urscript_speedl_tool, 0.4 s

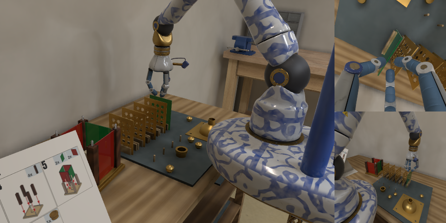R -4 382 1094, 1 100 0, -53 1 -85, 18, tips 0 -18 146, 15 9 147, -14 8 147. Base. Camera 542, 2 39 92, 100 -6 0

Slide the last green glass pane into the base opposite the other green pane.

speedl(in_tool([-0.003, 0.001, 0.050, 0.00, 0.00, 0.00]), a=5)
rq_move(223)
set_thumb([0.000, 0.000, 0.000])
set_index([0.000, 0.000, 0.000])
set_middle([0.000, 0.000, 0.000])
set_base([0.000, 0.000, 0.000])
